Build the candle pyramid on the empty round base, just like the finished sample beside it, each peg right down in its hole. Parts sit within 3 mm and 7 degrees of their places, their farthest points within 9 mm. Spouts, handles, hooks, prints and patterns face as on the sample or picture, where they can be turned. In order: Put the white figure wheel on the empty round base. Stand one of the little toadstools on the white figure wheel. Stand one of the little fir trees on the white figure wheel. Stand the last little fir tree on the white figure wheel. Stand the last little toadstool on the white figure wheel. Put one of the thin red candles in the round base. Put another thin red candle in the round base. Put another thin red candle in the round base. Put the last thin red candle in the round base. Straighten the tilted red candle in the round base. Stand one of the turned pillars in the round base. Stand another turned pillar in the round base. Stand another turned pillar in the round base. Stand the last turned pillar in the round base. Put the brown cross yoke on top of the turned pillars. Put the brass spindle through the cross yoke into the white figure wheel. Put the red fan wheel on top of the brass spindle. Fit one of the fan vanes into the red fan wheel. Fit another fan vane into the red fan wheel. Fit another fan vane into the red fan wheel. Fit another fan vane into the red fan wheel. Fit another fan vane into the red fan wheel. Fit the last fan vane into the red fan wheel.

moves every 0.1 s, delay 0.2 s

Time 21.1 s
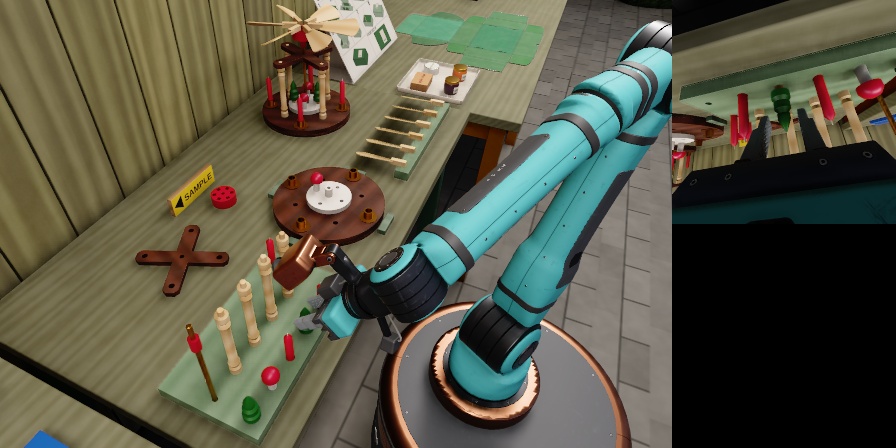C543 R486670373436571531457500410038

hold
hold
hold
R501499499500500500473
hold
hold
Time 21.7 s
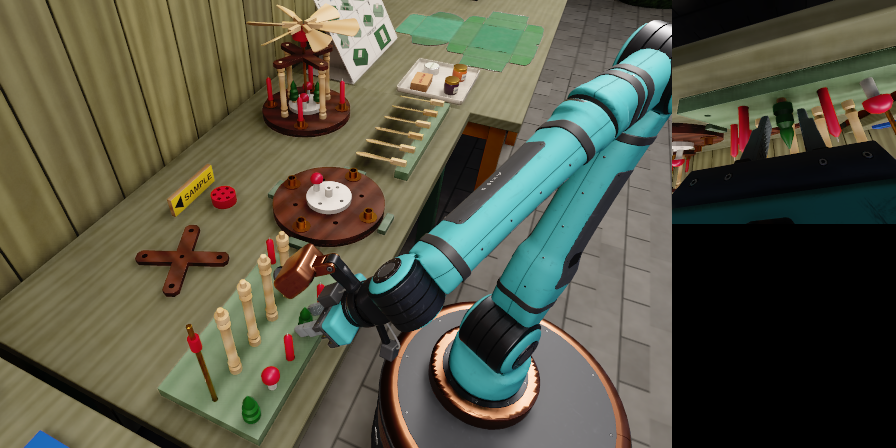C543 R486672374436571530457500410038

hold
R500494499
R500484499
R501477500
R501476500
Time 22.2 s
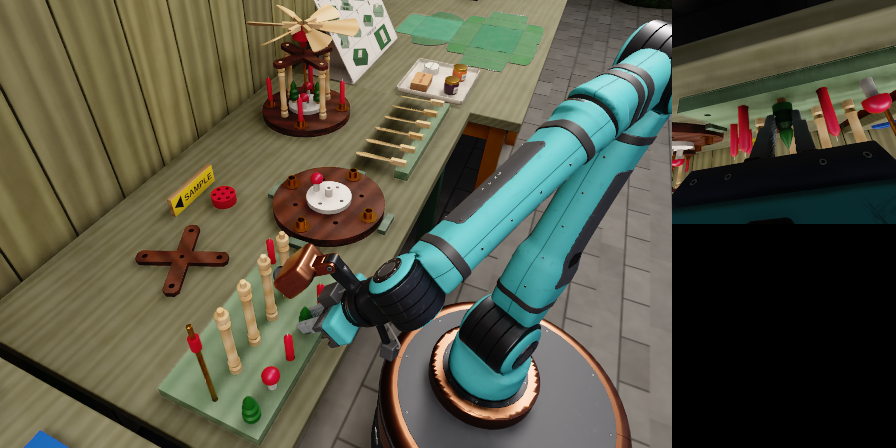C543 R486671373436571530457500410022

R501481500
hold
hold
hold
hold
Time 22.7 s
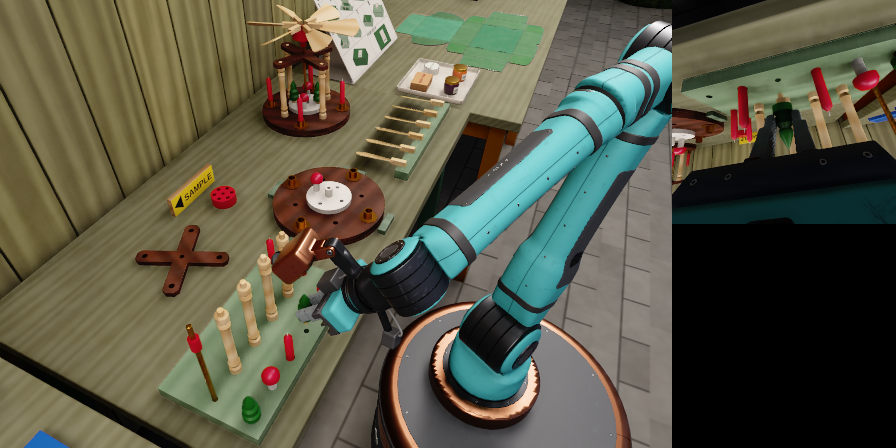C543 R486664374436571530457500410022

hold
hold
R500499498
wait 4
R501483503
R502467508500500501500
R504455520
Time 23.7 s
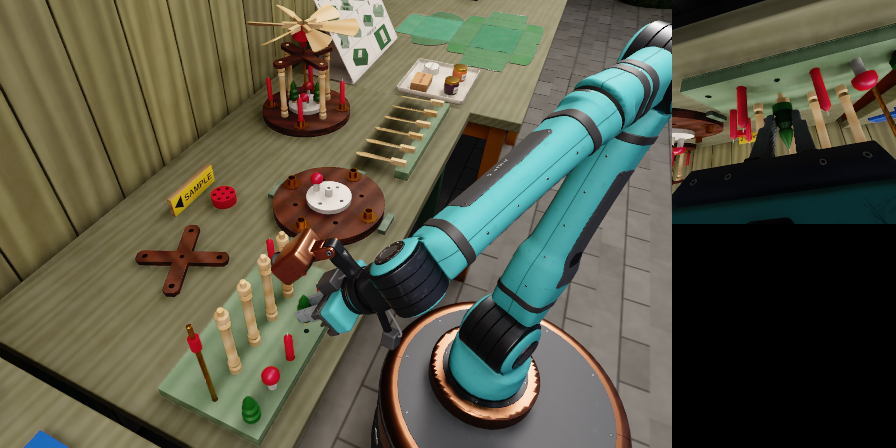C543 R486663373436571531457500410022

R506456534499500501500
R508466547
R509478556
R510490558
R509498558500500501500
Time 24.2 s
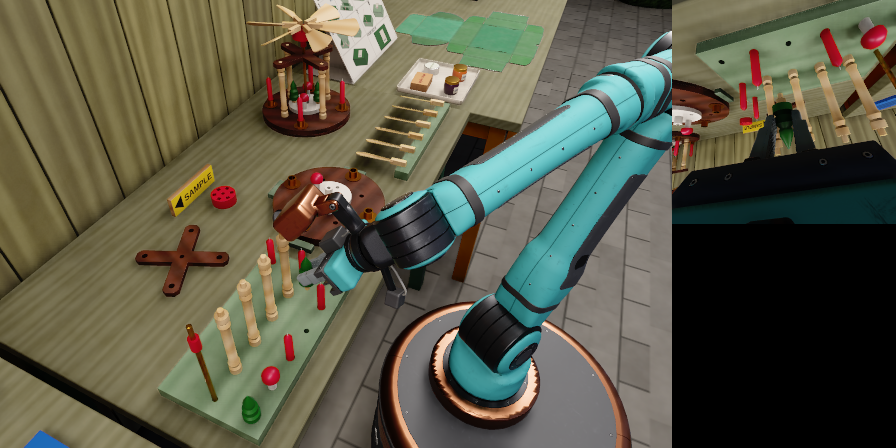C543 R488647389436571529457498410022

R508502555
R508504552
R508504549501501501500
R507505548
R507505548500501501500
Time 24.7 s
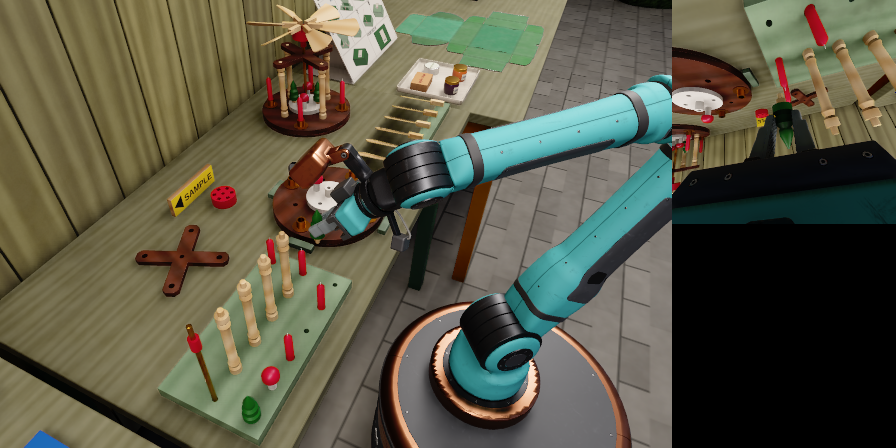C543 R492647410435571528458497409022

R506505548
R507504547
R506504546
R506505546
R506506547
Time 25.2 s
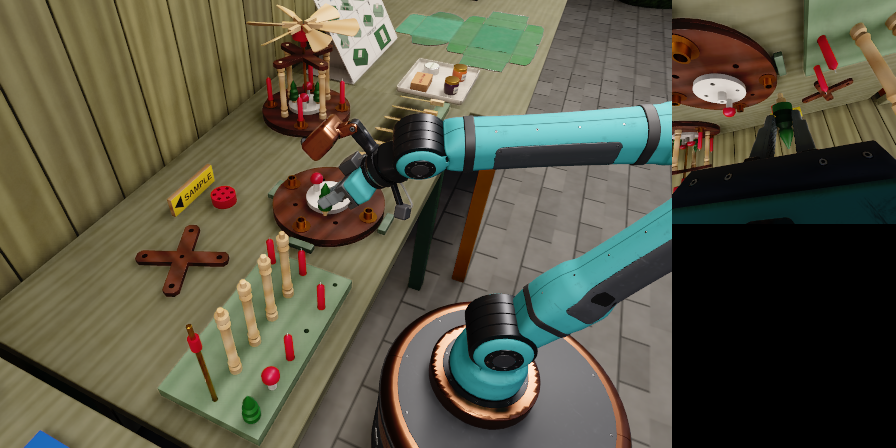C543 R495649433435570528457496410022

R506506548500500500500
R507508550
R507509552
R507514553500501500500
R507520552
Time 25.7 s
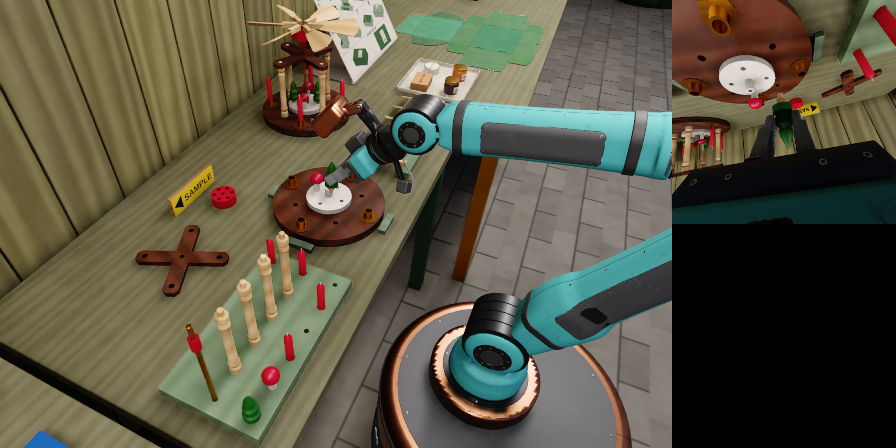C543 R498652451434570528458496410022

R506526544
R505530530
R503525516500500500500
R502515506
hold
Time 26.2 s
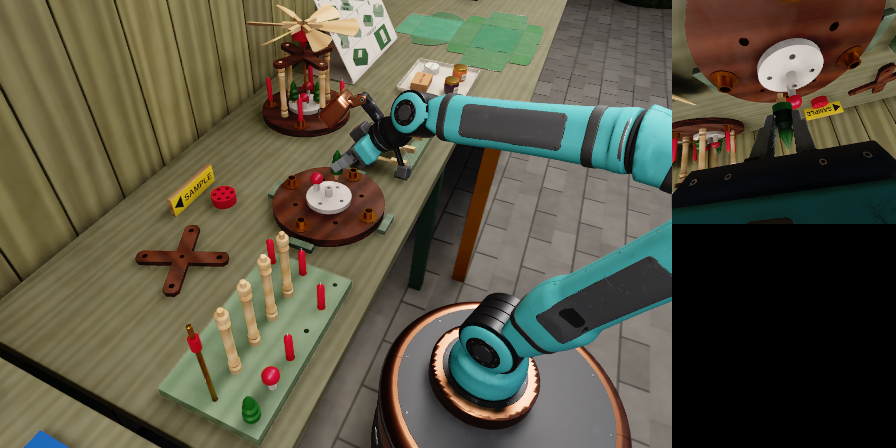C543 R500661470434570528457496410022

hold
hold
R500499499
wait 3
R501503500
R501507500
R501510500
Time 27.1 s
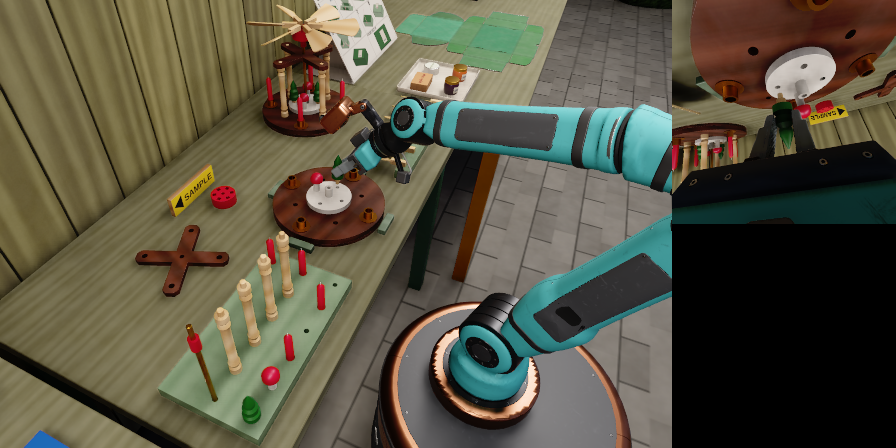C543 R500664470434570528457496410022

R501511500
R501513500
R500515499
R500512499
hold
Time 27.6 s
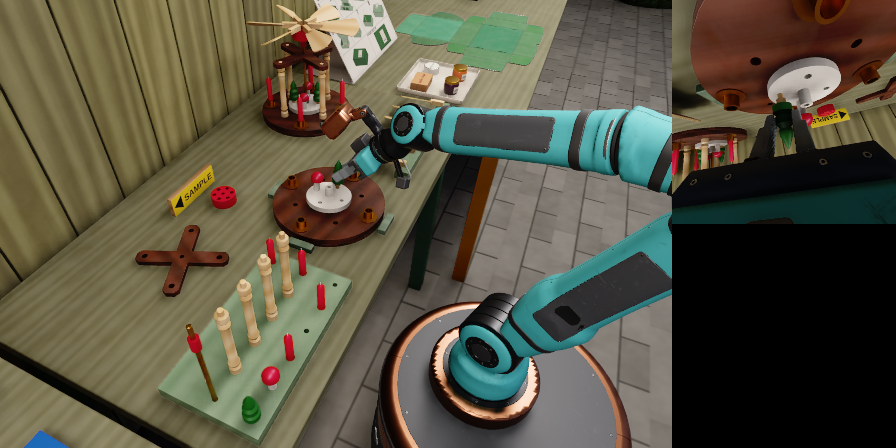C543 R500668471434570528457496410022

hold
hold
R500502500
R500499500499500499511
R500498500
hold
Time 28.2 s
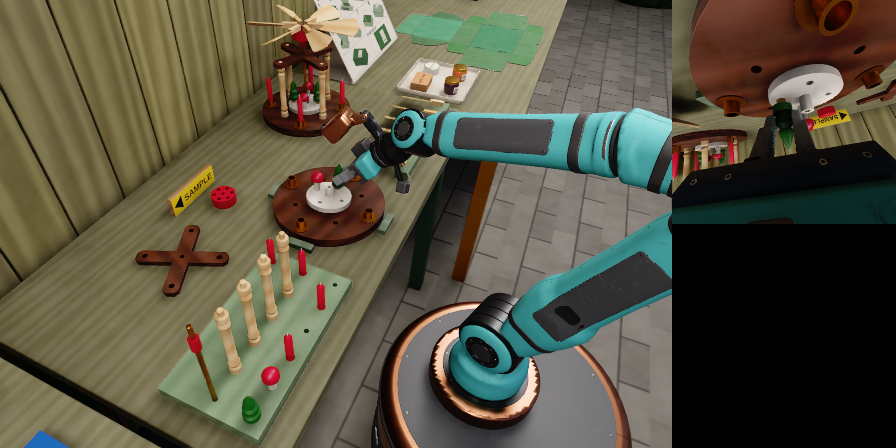C543 R501670470434569528457495410033

R500498500
R500496500
R500485500
R501472499
R501463498
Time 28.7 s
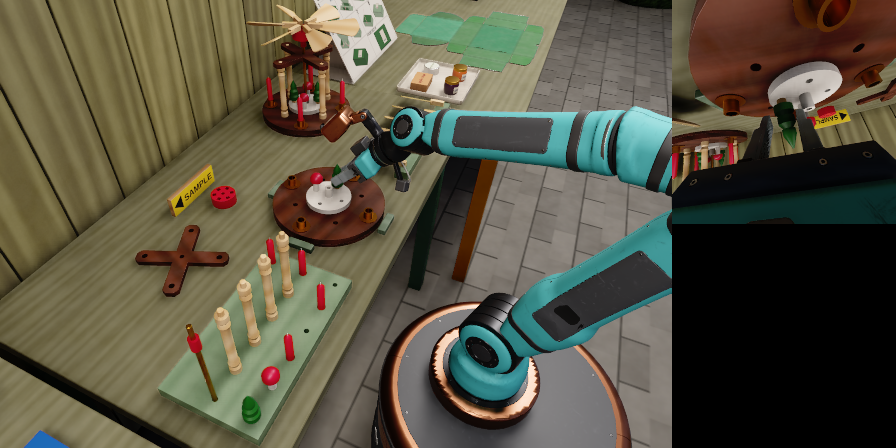C543 R500668471434570528457495410033

R501462495
R499470481501501500500
R497480466501502500500
R496489454501503501500
R496494451501503501500
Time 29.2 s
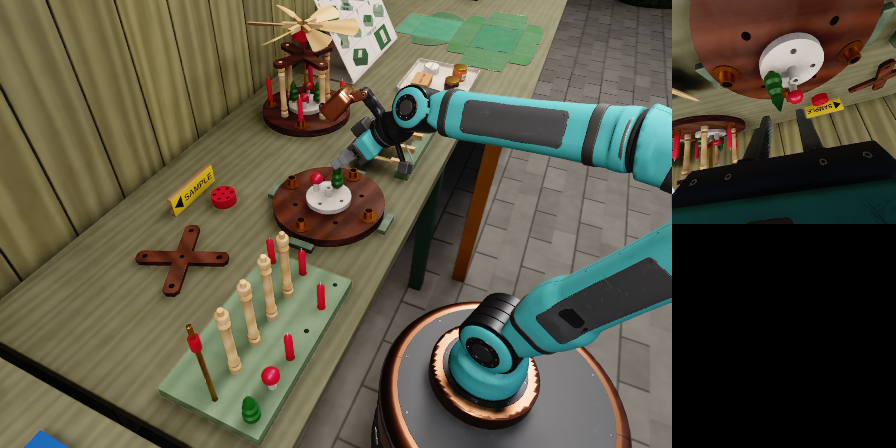C543 R500655465434570529456496410033

R496497452501503502504
R496498454
R496499455500502501500
R496501455500502500500
R496501456500502501500
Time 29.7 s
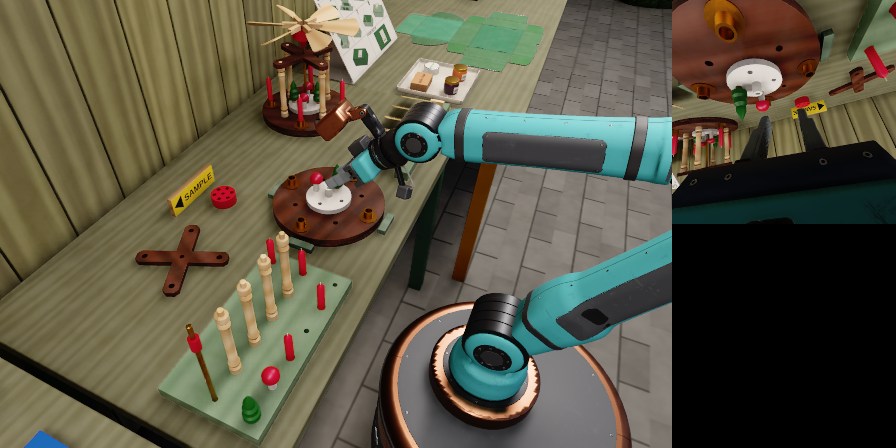C543 R498653445435568533452497412037

R495501457500502501500
R495500457500502501500
R494500457
R494501457500502501500
R493501457
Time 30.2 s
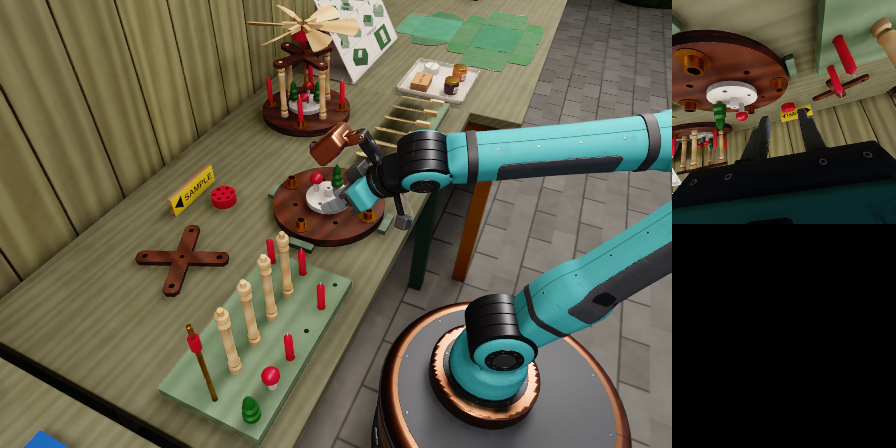C543 R496654426435567536449497414037

R492501456501502500500
R491501454501502500500
R490502452501502500500
R488502448500503500500
R486502443500503500500
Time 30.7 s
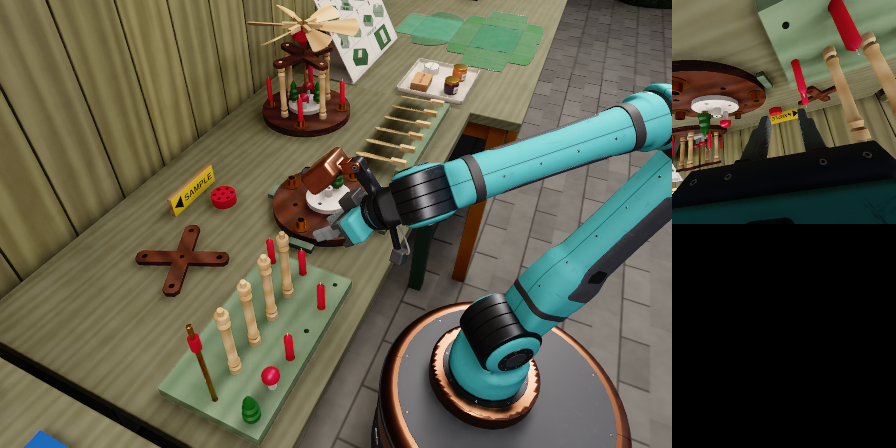C543 R492654405435565539446498416037

R483502439501503500500
R482502436501503500500
R480502434501503500500
R479502434501504500500
R477502435501504500500
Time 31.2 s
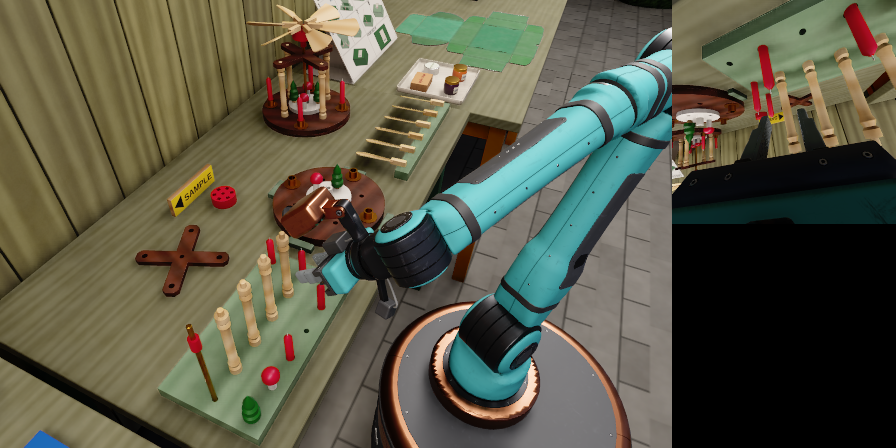C543 R486654382436564543443498418037

R477503435501504500500
R476502436501503500500
R476503436501503501500
R477503438501503501500
R478506440502503501500
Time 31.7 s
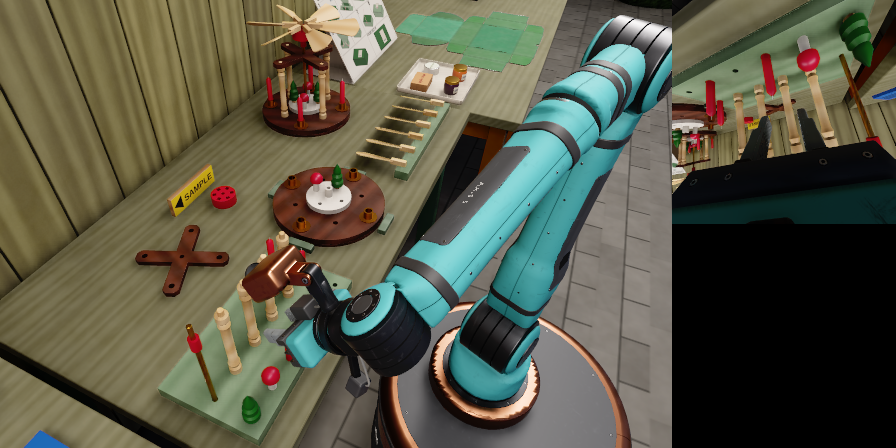C543 R475655354439563548438499421037

R482509452501503501500
R488514466501502501500
R494512482
hold
R500502498500500500500
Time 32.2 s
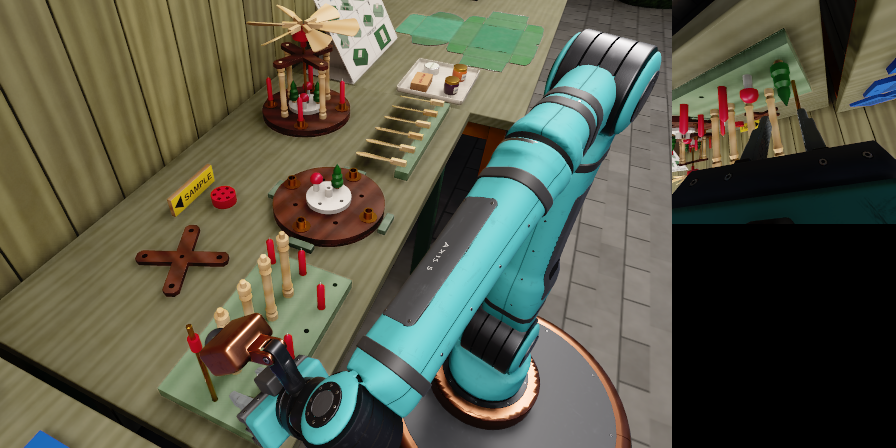C543 R468660335440561551435500424037

hold
R501499500
hold
hold
hold
R502498501
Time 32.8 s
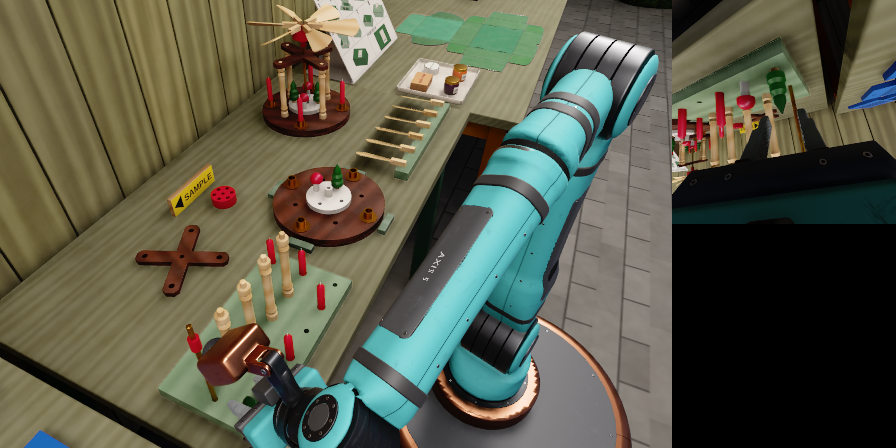C543 R467661334440561551435500424037

hold
hold
R501498500
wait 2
R501512500
R501524500
R501531500
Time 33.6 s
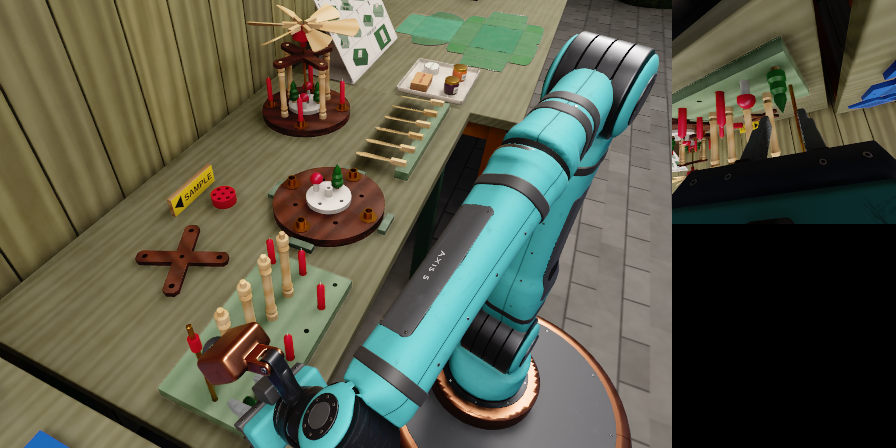C543 R467662334440561551435500424037

R502527500
R502517500
R502509501
R501503501
hold
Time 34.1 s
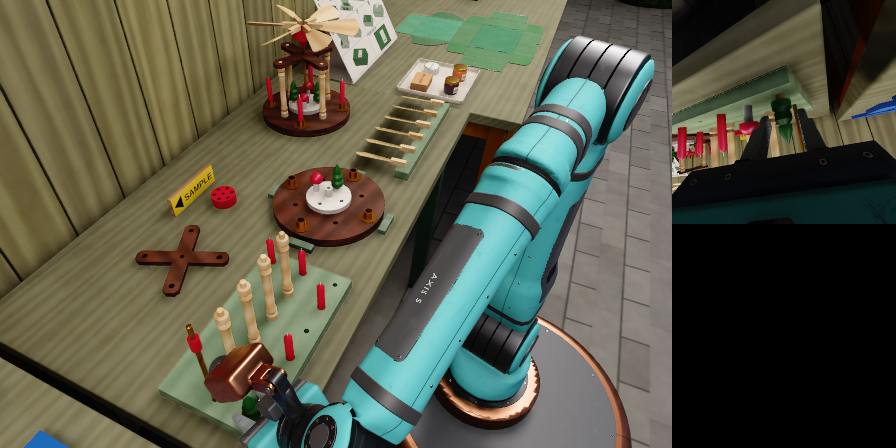C543 R468672334440561551435500424037

hold
R501499500500500500474
hold
hold
hold
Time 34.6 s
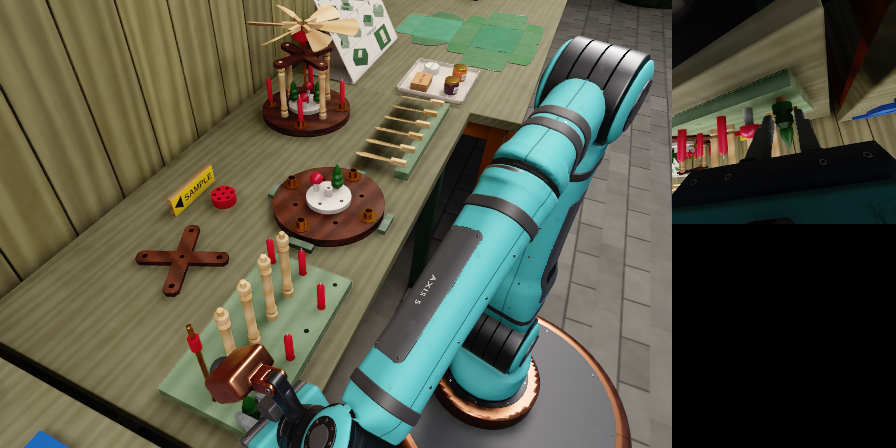C543 R467672334440561551435500424023

R501497500
R502489500
R502480500
R502475500
R501477500
